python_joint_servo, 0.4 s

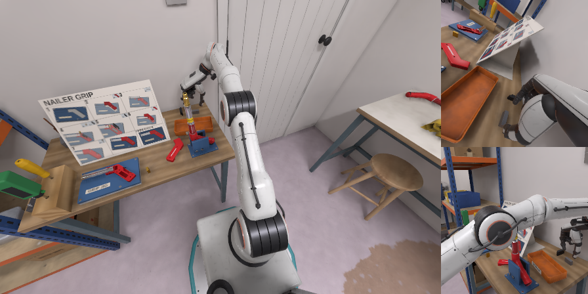R joints 6 53 41 7 100 -118, 784 62 72, 0 1 -100, 21 98 1, 36, tips 21 27 177, 22 106 179, 9 62 105, -14 57 94, -31 56 84. Torso joints 315. Base. Camera 15 134 615, 59 -18 -78, -29 -96 0
arm.servo_j([0.105, 0.934, 0.710, 0.119, 1.744, -2.066])
arm.gripper.move(0.036)
arm.move_thumb(0.021, 0.027, 0.177)
arm.move_index(0.022, 0.106, 0.179)
arm.move_middle(0.009, 0.062, 0.105)
arm.move_ring(-0.014, 0.057, 0.094)
arm.move_little(-0.031, 0.056, 0.084)
torso.move(0.315)
base.move(0.000, 0.000, 0.000)

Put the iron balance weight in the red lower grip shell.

arm.servo_j([0.104, 0.814, 0.936, 0.221, 1.549, -2.162])
arm.move_thumb(0.021, 0.026, 0.177)
arm.move_ring(-0.014, 0.058, 0.093)
arm.move_little(-0.030, 0.056, 0.084)
